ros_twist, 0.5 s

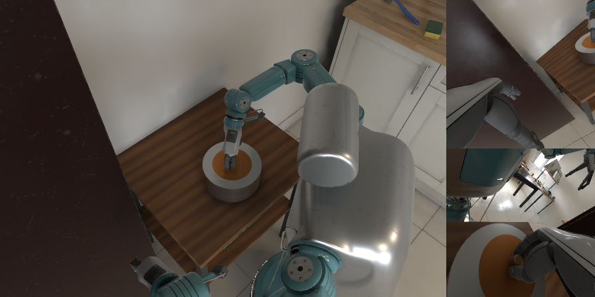R 413 -157 108, 2 -1 -100, -10 99 -1, 21, tips 15 27 124, 24 64 125, 6 63 126. L 386 360 338, 0 0 -100, -94 34 0, 96, tips 15 12 123, 21 -106 124, 4 -106 125. Base. Camera 184 527 1116, 22 -57 -79, -93 -36 0

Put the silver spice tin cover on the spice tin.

right_twist: {linear: {x: -0.017, y: -0.055, z: 0.122}, angular: {x: 0.00, y: 0.00, z: 0.00}}
right_gripper: {position: 0.042}
right_thumb: {thumb_x: 0.000, thumb_y: -0.018, thumb_z: 0.000}
right_index: {index_x: 0.000, index_y: 0.021, index_z: 0.000}
right_middle: {middle_x: 0.000, middle_y: 0.024, middle_z: 0.000}
left_twist: {linear: {x: 0.000, y: 0.000, z: 0.000}, angular: {x: 0.00, y: 0.00, z: 0.00}}
left_gripper: {position: 0.096}
left_thumb: {thumb_x: 0.000, thumb_y: 0.000, thumb_z: 0.000}
left_index: {index_x: 0.000, index_y: 0.000, index_z: 0.000}
left_middle: {middle_x: 0.000, middle_y: 0.000, middle_z: 0.000}
cmd_vel: {linear: {x: 0.000, y: 0.000}, angular: {z: 0.000}}
